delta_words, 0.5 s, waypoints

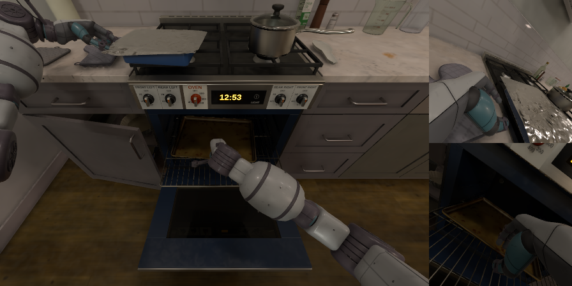R 8 636 459, -1 99 15, 0 -15 99, 37, tips 21 29 153, 33 86 155, 9 86 154. L -388 231 700, 88 47 -13, -13 -3 -99, 23, tips 21 -28 153, 22 -88 155, 9 -54 93. Base. Head 0 49. Camera 1215, 0 75 66, 100 0 0

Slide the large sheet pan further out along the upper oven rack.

R left 50 down 33 away 33 tipnear 9 cw 2 tipright 1 close 1t500499500i500501500m500499500 L right 0 open 1t500500500i500500500m500500500 B500500500
